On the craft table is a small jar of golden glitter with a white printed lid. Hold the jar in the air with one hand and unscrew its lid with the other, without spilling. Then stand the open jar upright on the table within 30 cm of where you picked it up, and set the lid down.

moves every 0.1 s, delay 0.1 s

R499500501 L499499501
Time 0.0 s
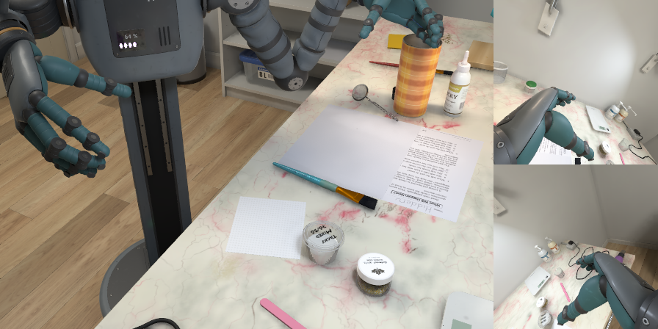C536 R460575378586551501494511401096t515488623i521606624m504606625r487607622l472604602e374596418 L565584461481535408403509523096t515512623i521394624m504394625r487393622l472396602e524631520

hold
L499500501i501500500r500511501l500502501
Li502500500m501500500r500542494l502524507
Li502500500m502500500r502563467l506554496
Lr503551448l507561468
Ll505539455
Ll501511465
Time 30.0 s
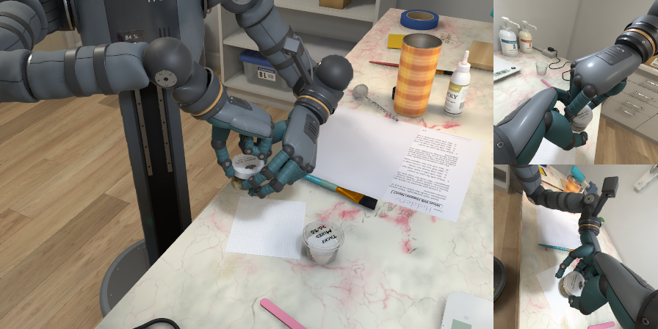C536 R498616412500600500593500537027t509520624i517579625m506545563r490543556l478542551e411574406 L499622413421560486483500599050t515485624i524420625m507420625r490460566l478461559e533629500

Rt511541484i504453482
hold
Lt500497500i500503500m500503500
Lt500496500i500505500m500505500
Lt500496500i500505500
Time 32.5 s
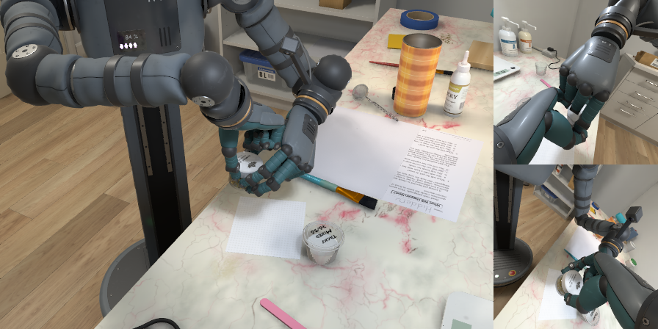C536 R498616412501600500551499586027t517520624i521579626m506545563r490543556l478542551e428576410 L498622413421560486483500598041t517481624i524425625m506425625r490458556l478459551e532629501

R498500503t500519496i498478496 Lt500468490
R499500504499500501500t501500500i499500500
R500499503499502500500t502499500i502501500 Lt501470492i498515497m500516495
R499499502500503500500i502503500 Lt501472493i498514497m500514496
R499499502500514500500t501500499i502503500e488497495 Lt502473493
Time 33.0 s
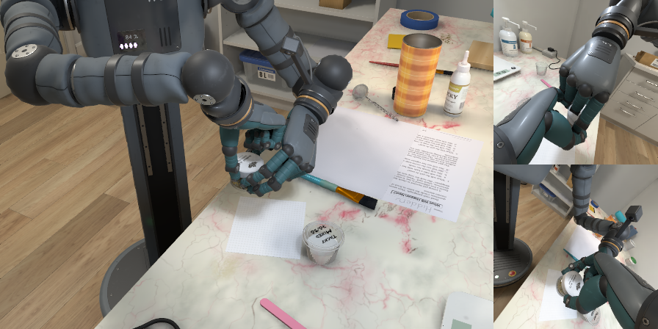C536 R498616412500600500553500585031t516517625i517580625m506545563r490543556l478542551e427576410 L499622413421560486483500599042t514481624i524425625m507424625r490458556l478459551e533629501

R499499502500531500500t500499499i502505500
R498499502500541500500t500492499i500509500m500499505r500500503l500499503 Lt503474494i499513498
R498500501500544500500t499492500i498510500m500499506r500500504 Li499513497
R499500501500543500500t499495501i496506500m500500506r500499504l501497504
R500499502500541499500t499499501i496504500m500500506r501496505l501499504e482478499
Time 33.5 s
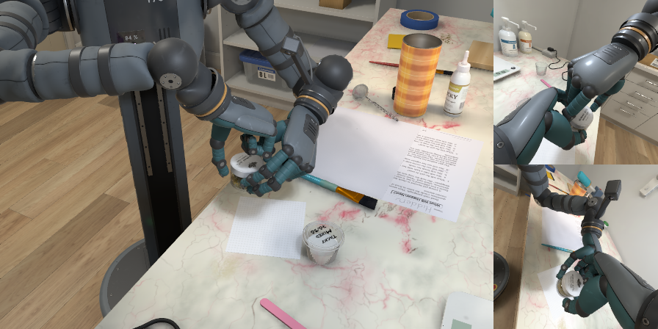C536 R498616412499600500596501529043t516509624i517590625m506544568r490543560l478540555e410572406 L499622413421560486483500599042t514482624i524426625m507425625r490458556l478459551e533629500

R499499502500539499500t499501500i497498500m500500505r500497504l501499504 Lt503472493
R499499502500538500500m500499504r500499504e497485501
R499500501501536500500t500501500i500497500r500500502l500500502e504501500
R500499501501524499500i500497500r500500502 Lt503471492
Ri501496500m500500501r500500501l500500501
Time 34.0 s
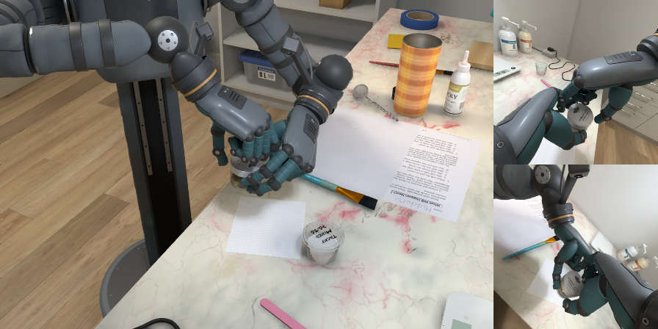C536 R498616413500600500594500467040t515510624i515587626m506543574r490540565l479539559e409566407 L499622413421560486483500599042t514482624i524426625m507425625r490458556l478459551e533629501

hold
Ri500498500
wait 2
R499500500t500504500i500495500
R499501500t500509500i500490500
Rt500505500i500495500
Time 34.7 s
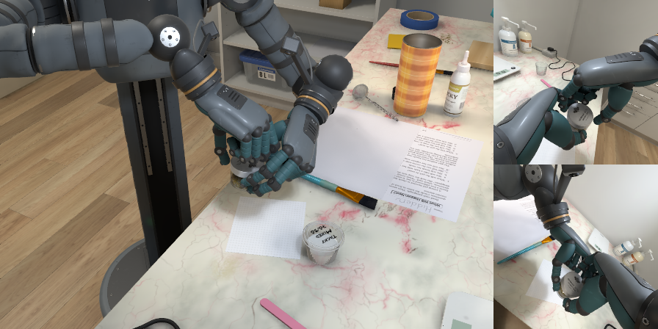C536 R498616413500600500594500466032t515514624i515579626m506543574r490540566l478539559e409566407 L499622413421560487483500599042t514482624i524425625m507425625r490458556l478459551e533629500

Rt501521496i502480496m500500497r500501498l501500498
Rt503539488i504462487r500500497
Rt506549480i507452479m500500497r500500497l501500497
Rt505548480m500500497r500500497
R499499501500498500500t506551477i510450476m500500497r500500497l501500497 Lt504471492i499514497m499515495
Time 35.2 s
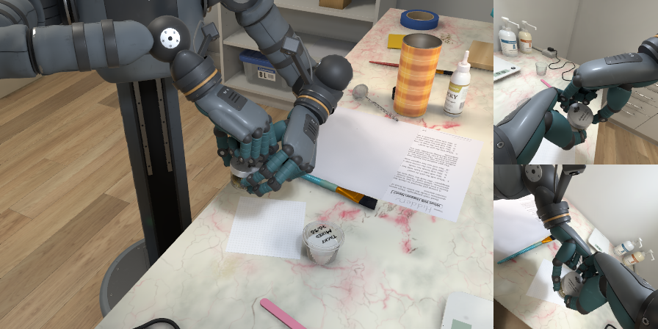C536 R498616413500600500594500466027t515518624i514578625m506544571r490540562l479539557e409566407 L499622413421560486483500599042t514481624i524425625m507424625r490458556l478459551e533629500

R499499501500484500500t505549479i509450477m500500497r500500497
R499499500499469500500t504544482i508452481m500500497r500500497l500500498
R499499500500463499500t502539485i507454484m500500497r500501497l500500498
R500499500500462499500t502537487i506457486m500500497l500501498
R500500501500460499500t501534489i505460488m500500497l500501498 Lt503470492
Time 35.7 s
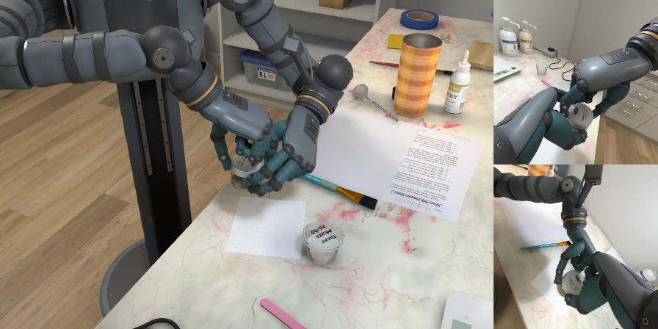C536 R498616412499600500599501517027t515520624i517579625m506544566r491540558l479539553e409572406 L499622413421560486483500599041t515482624i524426625m506425625r490458556l478459551e533629501

R500500502500457499500t502533489r499501498
R499500501500455500500i503461488m500501498l500501499
R499500500500454500500t502533490i505464490r500501499 Lt502471492m500514496
R499499501500459499500t501531491i505466491m500501499r500502499l500501499
R498499502500476499500t500530492i505467492l500501499
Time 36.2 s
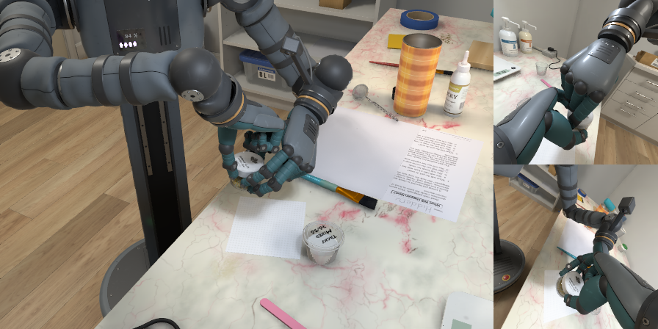C536 R499616412500600501556499583028t516518624i513578625m506545563r490542556l478541551e427577410 L499622413421560486483500599042t516482624i524426625m506425625r490458556l478459551e533629501

R498500501t500529492i505469492
R498500500499499500500t500528493i505471493
Rt499526493i505473493
Rt499517497i503482497
R499500501499501500500t500504500i500495500 Lt501472493i498513498m499513496
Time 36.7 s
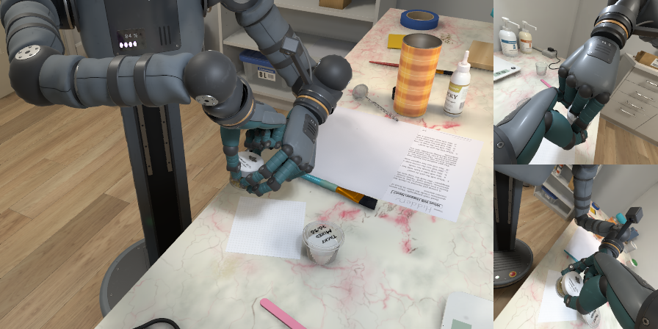C536 R499616412500600501550499587029t516517624i514577625m506545563r490543556l478542551e429576411 L499622413421560486483500598042t516482624i524426625m507425625r490458556l478459551e532629501

R498500501499502500500t500499500i499500500
R498500500499503500500t500499500i499502500
R498500501500508500500t500499500i500502500
R498500501500524500500t500498500i500502500 Lt502473493
R499500501499539500500t500492500i500506500m500499503r500499502l500499501e464499490 Li499512497
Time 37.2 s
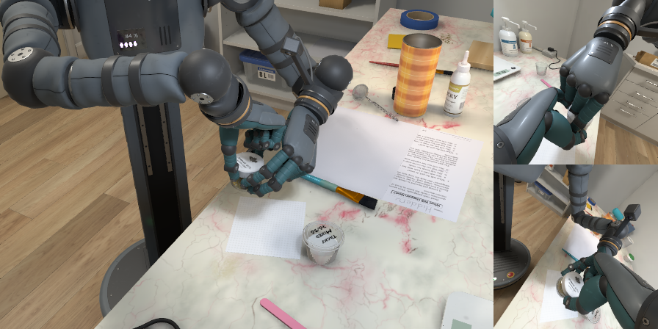C536 R499616412500600500566500575033t516514625i513581625m506545563r490543556l478542551e423577409 L499622413421560486483500599042t514482624i524425625m506425625r490458556l478459551e532629501

R498500501499544500500t500494500i501506500m500499507r500497503l501498505 Lm500513496
R498499501500543499500t499497500i501503500m500498507r500498506l500499504e470488494
R499499502501541499500i501500500m500500506r500499504l501498504 Lt503472493i499513498m500514496
R500499502501540500500t500502500i501497500m500500505l501499504 Lt503471493
R500499502501539500500r500500502l501499504
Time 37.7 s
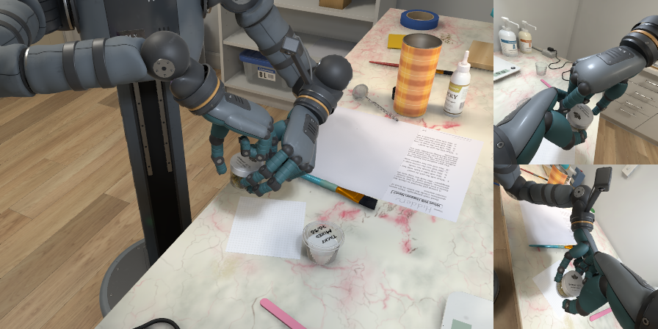C536 R498616413499600500600501506039t515510625i515584625m506543572r490540561l479539556e408570406 L499622413421560486483500599042t515482624i524425625m507425625r490458556l478459551e533629500

R499499501500539499500r500500502e503491501
R499499501500529499500m500500501r500500502 Lt503473493
R499499501500513499500r500500502l500500501
Rr500500502 Lt502475494i499512498m499512497
Rr500500502
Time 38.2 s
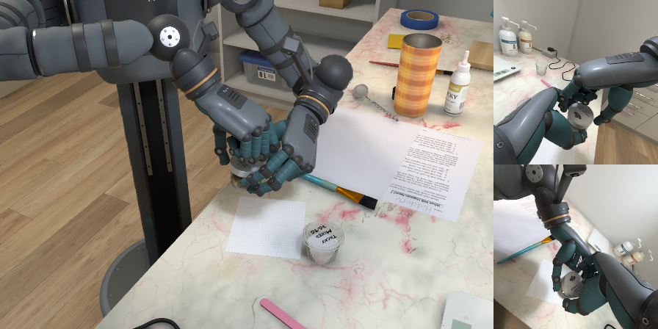C536 R498616413500600500594499466037t515511625i515583625m506543574r490540565l479539559e409567407 L499622413421560486483500599042t515482624i524425626m507425625r490458556l478459551e533629500

Rt500499500
Rt500505500i500494500
Rt500510500i500490500 Lt502476494
Rt500507499i500493499
Rt501522496i502478496m500500497r500500498l500501498 Lt502475494
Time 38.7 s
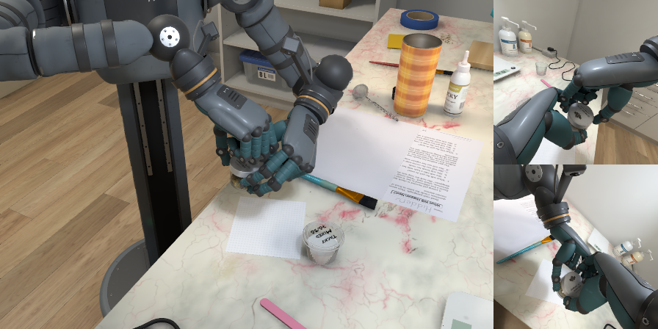C536 R498616413500600500594499466030t515515625i515578626m506543574r490540566l479539560e409567407 L499622413421560486483500599042t515482624i524425626m506425625r490458556l478459551e533629500

Rt503540487i505461486r500500497l501500497
Rt505549480i507452479m500500497l501500497 Lt502474493m500513496
R499500501500490500500m500500497r500500497l501501497
R499500501501474500500t507550478i504450476m500500497r500500497l501501498
R499499500500465500500t507548479m500500497l500500498
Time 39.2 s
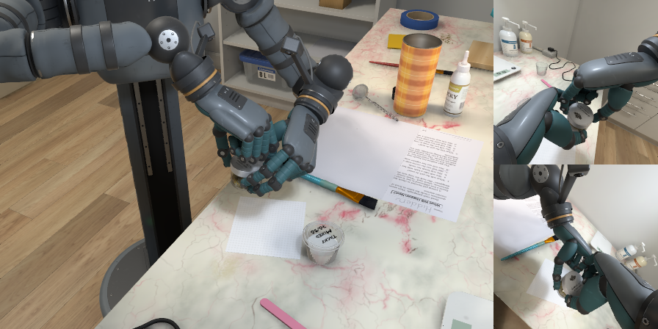C536 R498616413500600500599501484026t515520624i515579625m506543569r490540561l479540555e408569406 L499622413421560486483500599042t515482624i524425626m507425625r490458556l478459551e533629500

R499499500500462500500t505544482i507452480m500500497r500500497l500500498
R500499501500461499500t503539486i507455484m500500497l500500498
R500499501500459499500t501536487i506458486m500500497r500501497l500501498
R500499501500455500500t500533490i506461489m500500497l500501498
R500499501500453500500t499530491i505465490m500501498
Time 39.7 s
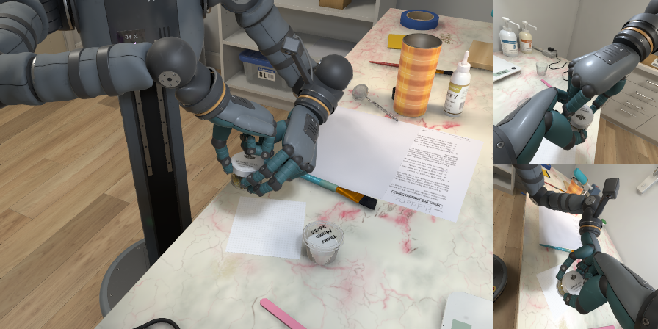C536 R498616412499600500583501556027t518519624i514579625m506543564r490541557l479541552e416576407 L499622413421560486483500599042t515482624i524425626m507425625r490458556l478459551e533629500

R499499501500455499500t499529492i505466491r499501499l500501499
R498499501500469499500t498528493i505470493m500501499l500501499
Rt498527493i505471493m500501499r499501499
R498500501r500501499
R498500501t499529492i505469492
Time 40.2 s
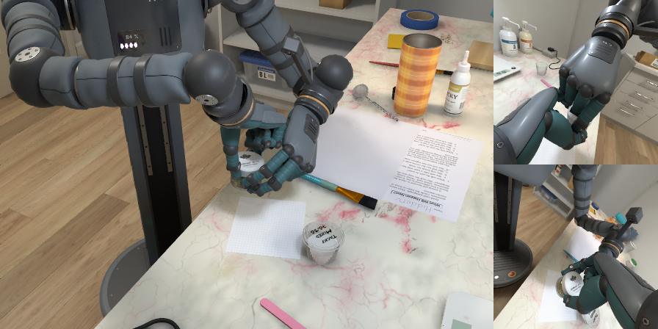C536 R499616412500600501550499586029t517517624i514577625m506545563r490542556l478542551e428577411 L499622413421560486483500599042t515482624i525425626m507425625r490458556l478459551e533629500

Rt499528493i504471493
Rt499512498i501488498
Rt500499500i499500500
R498500501499502500500t500499500i500501500
R498500501499505500500t500499500i500502500
R499500501500518500500t500498500i501502500
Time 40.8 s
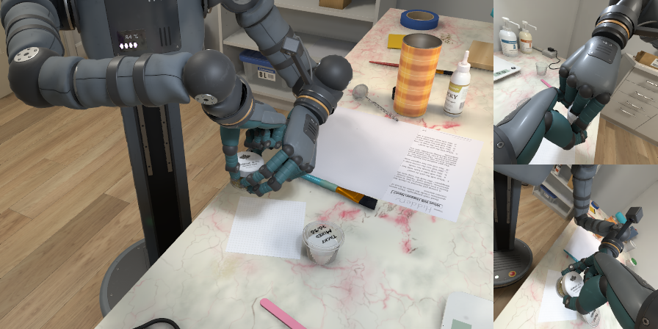C536 R498616412500600500553500585032t517515625i514579625m506545563r490542556l478542551e427577410 L499622413421560486483500599042t515482624i525425626m507425625r490458556l478459551e533629500

R499500500500534500500t500496500i500505500m500500501r500499501l500500501e468500491
R498499500500542500500t499493499i500507500m500499505r500499502l500499501
R498499501500544500500t499496500i501505500m500499506r500498506l501498505
R499500502500543500500t499499500i501502500m500500506r500499505l500499503e475486496
R499499502500540499500i500498500m500500506l501499505
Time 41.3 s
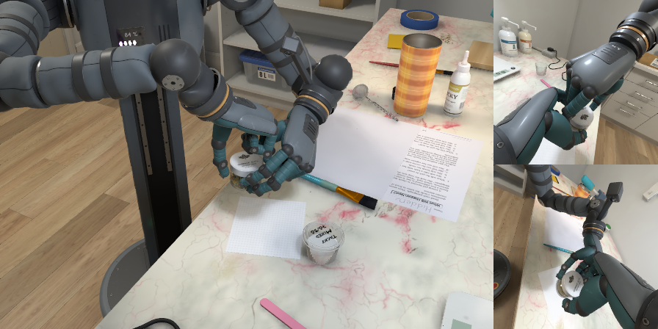C536 R498616412499600500594501533041t516509624i515586625m506544568r490540560l478540554e410574406 L499622413421560486483500599042t515482624i525425626m507425625r490458556l478459551e532628501

R499499502500539499500i500497500m500499505r500500502l500499504
R499499502501539500500m500499504r500500502e499497500
R499499501501534500500r500500502e506510500
R500499501500520499500r500500502l501500501
Rr500500502l501500501 Lt504474494i498513497m499513496
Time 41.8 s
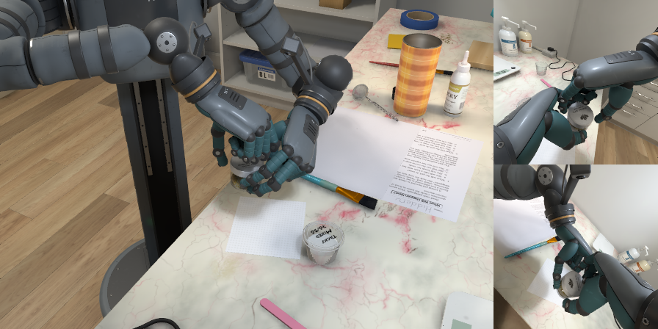C536 R498616413500600500595500468038t515510624i515583625m506543574r490540564l478539559e409572406 L499622413421560486483500599042t515482624i525425626m507425625r490458556l478459551e533629500

Rr500500502
hold
Rt500503500i500496500 Lt502472493
Rt500509500i500495500 Lt502470492i498514497m499514496
Rt500510500i500495500
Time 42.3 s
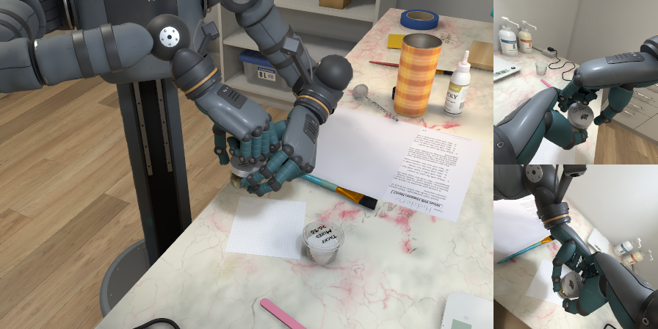C536 R498616413500600500594500466035t515512624i515581625m506543574r490540566l479539559e409572406 L499622413421560487483500599042t516482624i524425625m506425625r490458556l478459551e533629500

Rt500504500i500495500
Rt501510498i501487498m500500499r500500499 Li499515497m500514496
Rt503530492i504468492m500500497r500500497l500500498 Lt502469492
Rt505548481i507453480
Rt505550479i507452478m500500497r500500497l501500497 Lt501470492i499514497
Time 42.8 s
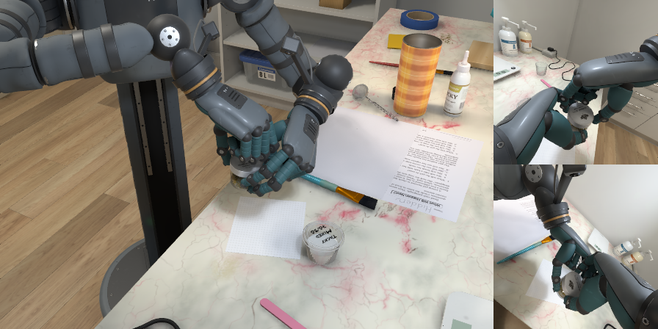C536 R498616413500600500594500466028t515517624i516577625m506543572r490540564l479539558e409572406 L499622413421560486483500599042t516482624i524425625m506425625r490458556l478459551e533629500

R499499501500495500500t506551478i507450477m500500497r500500497 Lt501471492m500513496
R499499500500479500500i508450477m500500497l501501497 Lt502472493i499513497
R499499500500465500500t505545481i508452480m500500497r500500497 Lt502473493
R499499500500459500500t502540485i507455484m500500497l500500498
R499499500500458499500t500535488i506459487m500500497r500501497l500500498 Lm500512497
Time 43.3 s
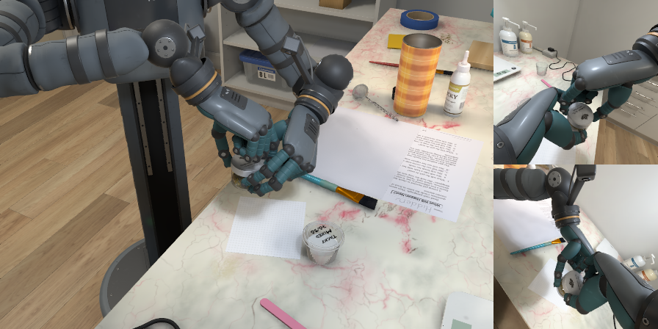C536 R498616413499600500600501501026t518520624i513579625m506543568r490540560l479540554e409575406 L499622413421560486483500599042t515482624i524426625m506425625r490458556l478459551e533629500

R499499500500456499500t499532490i506462489m500500497l500500498 Lm500513496
R499499501500454500500t500531491i503463490m500500497r500501498l500501498
R499500501500454500500t505534489i499460487m500501498
R499500500500455499500t504534490i503464489r499501499l500501499
R498499501500469499500t505533490m500501499r499501499l500501499 Lt502471492
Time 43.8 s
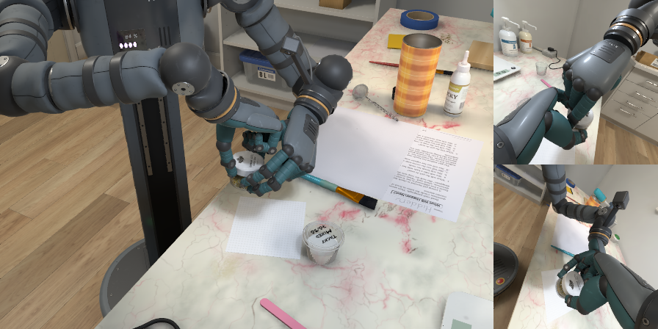C536 R499616412500600501566500575028t514518624i520577626m506544563r490541557l479541552e426579410 L499622413421560486483500599042t515482624i524426625m507425625r490458556l478459551e533629500

R498499501499488500500
R497500501i503466490r500501499 Lt501469492i498514497m499514496
Rt502532491i503467490 Lt501469491i498515497m499515496
Rt501527493i502472493
Rt500512498i500488498
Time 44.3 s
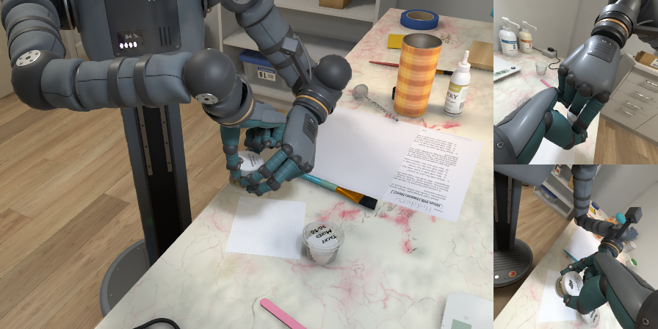C536 R499616412500600501550499586028t517517624i516577625m506545563r490542556l478542551e429578411 L499622413421560486483500598042t515482624i524425625m507425625r490458556l478459551e532629501

R499500500499501500500t500499500i501500500
R498500500499502500500t500499500i501501500r500499500 Lt502470492
R498499501500504500500t500499500i501502500
R498500501500518500500t500498500i501502500 Lt502472492i498514497m499515495
R498500501499534500500t500496499i501504500m500500501r500500501l500500501e467502490
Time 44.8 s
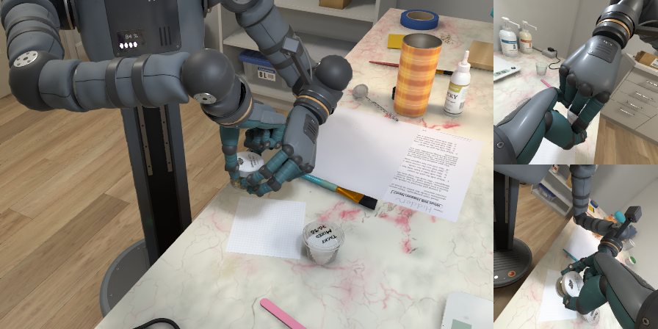C536 R499616412500600500556500583032t517515625i516579625m506545563r490542556l478541551e425579410 L499622413421560486483500599042t514481624i524425625m507425625r490458556l478459551e533629501

R498499501499542500500t499493499i499508500m500499505r500499504l500499501 Lt503473493m500514496
R499499501500544500500t499495500i499507500m500498507r500499503l501498505
R499500502501544500500t499498500i498506500m500498508r500499506l500499503
R499499502501542499500t499501501i499501500m500500506l500499503e482484497
R499499502500540499500t499502500i499497500m500501504r500499503l500500502e490487498
